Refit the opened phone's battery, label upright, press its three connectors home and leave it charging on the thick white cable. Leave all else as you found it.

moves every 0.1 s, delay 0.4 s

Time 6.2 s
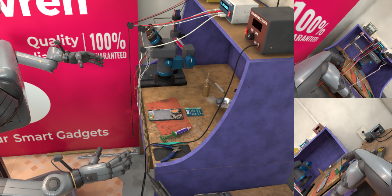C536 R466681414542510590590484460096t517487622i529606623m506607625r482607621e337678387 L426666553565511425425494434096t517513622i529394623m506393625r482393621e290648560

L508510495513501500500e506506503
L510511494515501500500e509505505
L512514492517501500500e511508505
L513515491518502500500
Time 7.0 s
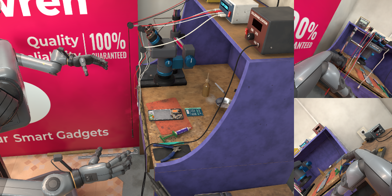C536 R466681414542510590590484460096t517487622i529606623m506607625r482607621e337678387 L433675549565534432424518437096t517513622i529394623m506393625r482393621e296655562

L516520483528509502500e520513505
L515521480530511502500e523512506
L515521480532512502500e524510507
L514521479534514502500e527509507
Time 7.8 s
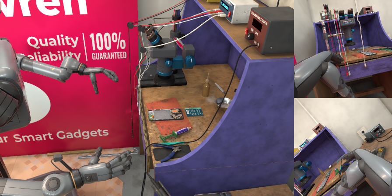C536 R466681414542510590590484460096t517487622i529606623m506607625r482607621e337678387 L446693536551579467414550486096t517513622i529394623m506393625r482393621e315666567

L507515479538525502500e533501506
L506513480539527502500e533499506
L506511481539528501500e534497505
L505509483539530501500e534495505
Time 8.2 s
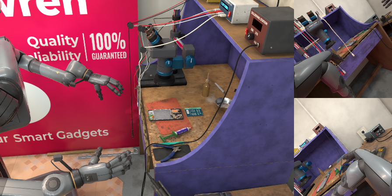C536 R466681414542510590590484460096t517487622i529606623m506607625r482607621e337678387 L450701529545589496415544529096t517513622i529394623m506393625r482393621e324668569

L503507485539531502500e533493504
L503505486538531502500e533492503
L503503488538532502500e532490502
L502502490537533503500e531488502
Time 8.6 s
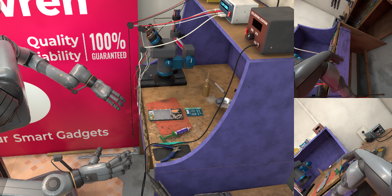C536 R466681414542510590590484460096t517487622i529606623m506607625r482607621e337678387 L453707521549582529436510576096t517513622i529394623m506393625r482393621e339668571

L502500491536533503500e529487501
L502500493535532503500e528487500
L501499494534530504500e527486499
L501499496533529505500e526485498
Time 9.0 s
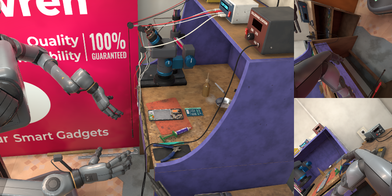C536 R466681414542510590590484460096t517487622i529606623m506607625r482607621e337678387 L456709515569557545482453586096t517513622i529394623m506393625r482393621e357663573

L501498497531528506500e523485498
L501498499529527506500
L500498500528525506500
L500498500526522506500
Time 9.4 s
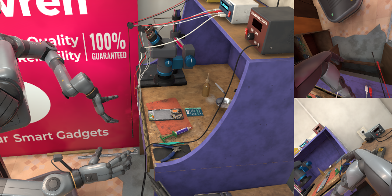C536 R467681414542510590590484460096t517487622i529606623m506607625r482607621e337678387 L457708512586539534519415549096t517513622i529394623m506393625r482393621e368657572

L500498501523519506500e515489496
L500498502521517506500
L500498502519515506500
L500498502516513505500
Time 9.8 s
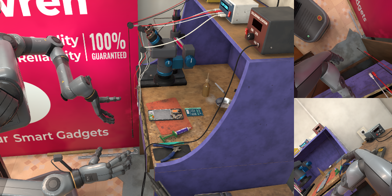C536 R466681414542510590590484460096t517487622i529606623m506607625r482607621e337678387 L457707511592535515536407498096t517513622i529394623m506393625r482393621e377650571

L500498502513511504500
L499499502510508503500
L499499502508505503500e503498499
L500499501505503502500
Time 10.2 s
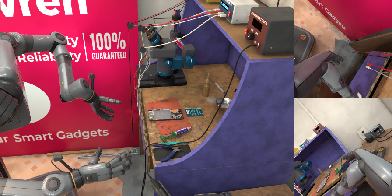C536 R466681414542510590590484460096t517487622i529606623m506607625r482607621e337678387 L457707511592540503538416460096t517513622i529394623m506393625r482393621e382645570

L500500500502502501500
L500500500
hold
hold
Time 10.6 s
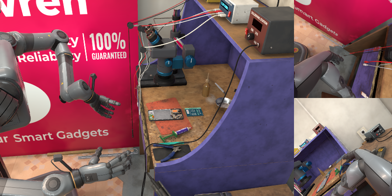C536 R466681414542510590590484460096t517487622i529606623m506607625r482607621e337678387 L457706512590544499536424446096t517513622i529394623m506393625r482393621e383644570

hold
Rm500492500r500498500
Rm500470495r502475501
Rm500447475r505446485
Ri500499500m500449455r504441459
Rm500470458r502462447
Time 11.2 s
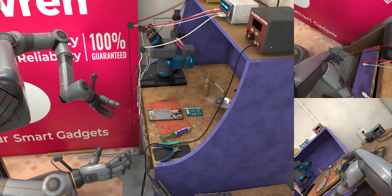C536 R467681414542510590590484460096t517487622i529606623m506607625r482607621e338678387 L457706512590544498536426443096t517513622i529394623m506393625r482393621e384643569

Rr500486466
hold
Rm500499498r500500495
Rm500500499
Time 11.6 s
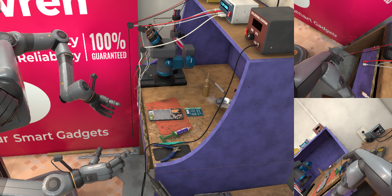C536 R467681414542510590590484460073t517487622i529605624m506548590r487545594e337678387 L457706512590544498536426444096t517513622i529394623m506393625r482393621e384643569

Lm500508500r500502501
Lm500530495r502525501
Li500501500m500553475r505554485
Lm500551455r504559459
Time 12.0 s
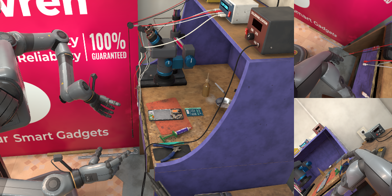C536 R467681414542510590590484460071t517487622i529605624m506544576r487539570e337678387 L457706512590544498536426444096t517513622i529394623m506393625r482393621e384643569

Lm500530458r502538447
hold
hold
Lm500501498r500500495
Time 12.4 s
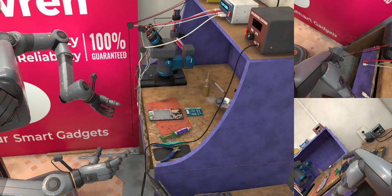C536 R467681414542510590590484460071t517487622i529605624m506544575r487540567e337678387 L457706512590544498536426444080t517513622i529395624m506438610r486435615e384643569

R500499500499500500500t500503501i499492501 Lt500497501i499508502m500500499
R501496503497498498500t500508502i499486502e502498490 L500500499501500500500t500492502i499514502r500500499
R502492506493497495500t500512501i499485497e505497482 L500500498502501501500t500488501i499515498
R504488509489495493500t500510501i499489495e509495474 L500500497502501501500t500490501i499511495
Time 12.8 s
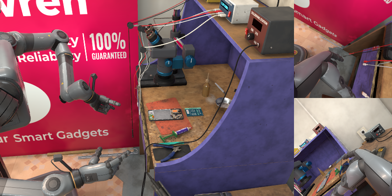C536 R467681414542510590590484460071t517487622i529605624m506544575r487540567e338678387 L457706512590544498536426444071t517513622i529395624m506456576r487460568e384643569

R506485513486494491500t500510498i500495496e514496472 L500499496502502502500t500490497i499510488
R508484516484493490500i500499498e519498474 L500499496503502502500t500489492i499511487
R510485518482492489500t500505496i500500499e523500475 L501500496504502502500t500488486i499511490
R511486518482492489500t500505499i500497499r500500499e528500474 L501500496505502503500t500489486i499510495
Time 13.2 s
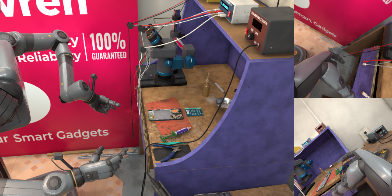C536 R467679416540515590590477464053t517497624i527589623m506544575r487540567e340676380 L457706511589545499536427442053t517503624i527411624m506456575r487460567e385644569

R513487519482492489500t500511500i499489498m500500497r500500497e531499472 L502500494505502503500t500490491i499509498
R515488520483492489500t500501498i500501500m500499500r500500499 L503500494505502503500t500490497
R516490521483492489500t500504499i500497500m500500499 L503500495506503503500t500489499i500505500
R517491521482493489500t500495497i501506500m500500501r500500502 L504500495506503503500t500498499i500503499m500500499
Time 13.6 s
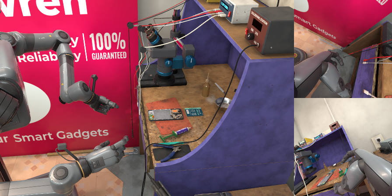C536 R470673422534530589589459480043t517505622i527586620m506544575r487540567e346676371 L457706510588547498536430438034t517490616i527424610m506456575r487460567e387643567

R519492522482493489500r500500501 L505499495506504503500t501492497i499510496m500500497r500500498
R521494524483492489500m500500501 L506499496506503504500t500501500i500501500m500501500r500501500
R501500499500500500500 L500500499500500500500t500499501m500500501r500500501
Lt500501501i500499502r500500501
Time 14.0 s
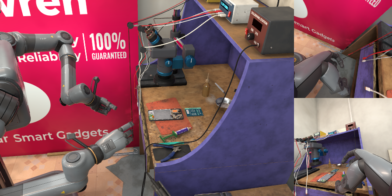C536 R477669432530550582580441507035t517511620i527582619m506544574r487540566e367673355 L458707507585552499537439430015t517476608i526433609m506456575r487460567e392643563

Lt501491497i499509496m500500498r500499498
R501500498 Lt502482493i499517491m500500497r500500497
Lt503479491i499517489m500500497r500500497
L501500499t499506503i501491505m500500499r500501500
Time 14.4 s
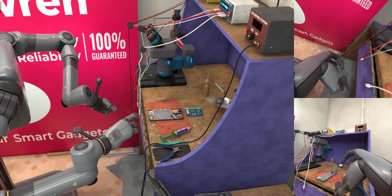C536 R480668435530556577577437515041t517507618i527585619m506544575r487540567e371671353 L459706506584554499536442427011t517475607i525436608m506457574r487460566e394642562

Li501487506m500500503r500500503
R503499499501500499500
R506498500501501497500e505503502
R510496502501501496500e509504502 Li500498501
